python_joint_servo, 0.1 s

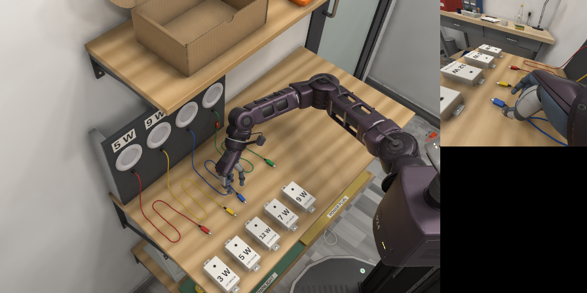R joints 63 67 -68 96 115 -58 -12, 467 -209 39, -30 37 -88, 78 62 0, 18, tips 13 18 104, 13 61 105, 5 36 62, -9 34 56, -18 33 50. Torso joints 598. Base. Camera 531 448 1132, -2 -59 -81, -100 2 1
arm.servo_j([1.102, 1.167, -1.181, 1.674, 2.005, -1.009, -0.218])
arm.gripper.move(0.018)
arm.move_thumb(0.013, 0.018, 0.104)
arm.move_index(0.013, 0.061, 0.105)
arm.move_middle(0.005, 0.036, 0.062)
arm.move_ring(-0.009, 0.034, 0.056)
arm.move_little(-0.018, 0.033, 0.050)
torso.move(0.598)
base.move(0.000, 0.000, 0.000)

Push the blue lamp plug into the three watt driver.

arm.servo_j([1.078, 1.162, -1.178, 1.660, 2.033, -0.996, -0.232])
arm.gripper.move(0.003)
arm.move_thumb(0.014, 0.034, 0.100)
arm.move_index(0.015, 0.047, 0.102)
arm.move_middle(0.005, 0.036, 0.061)
arm.move_ring(-0.009, 0.034, 0.054)
arm.move_little(-0.018, 0.033, 0.049)
